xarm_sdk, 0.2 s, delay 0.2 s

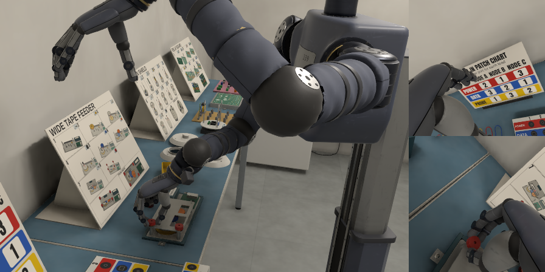R 452 -28 49, 0 1 -100, 99 -11 0, 13, tips 13 33 123, 24 60 125, 6 61 124, -11 43 56, -22 42 51. L 560 253 503, 0 0 -100, -100 0 0, 96, tips 15 12 123, 21 -106 124, 4 -106 125, -13 -107 122, -28 -104 102. Base. Camera 475 1068 699, -12 -93 -35, -99 10 7
right.set_servo_cartesian([452.0, -27.6, 48.9, -179.9, -0.4, 83.6])
right.set_gripper_position(114)
right.move_thumb(12.8, 32.7, 123.3)
right.move_index(23.6, 60.4, 125.3)
right.move_middle(5.7, 61.0, 124.4)
right.move_ring(-10.6, 43.0, 55.9)
right.move_little(-22.2, 42.3, 50.5)
left.set_servo_cartesian([560.2, 253.2, 502.8, 180.0, 0.0, -90.0])
left.set_gripper_position(850)
left.move_thumb(15.1, 12.0, 123.1)
left.move_index(21.1, -105.7, 124.2)
left.move_middle(4.0, -106.2, 125.3)
left.move_ring(-12.5, -106.9, 121.5)
left.move_little(-28.1, -104.4, 102.2)
base.move(0.0, 0.0, 0.0)

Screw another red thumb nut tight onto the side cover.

right.set_servo_cartesian([452.1, -27.6, 48.8, -179.8, 0.0, 72.1])
right.set_gripper_position(0)
right.move_thumb(19.8, 48.7, 118.3)
right.move_index(22.4, 50.5, 122.0)
right.move_middle(5.5, 53.9, 121.5)
right.move_ring(-10.8, 43.2, 55.9)
right.move_little(-21.8, 42.3, 50.4)
left.set_servo_cartesian([560.1, 254.0, 502.7, 180.1, 0.0, -90.0])
base.move(0.0, -0.1, 0.0)
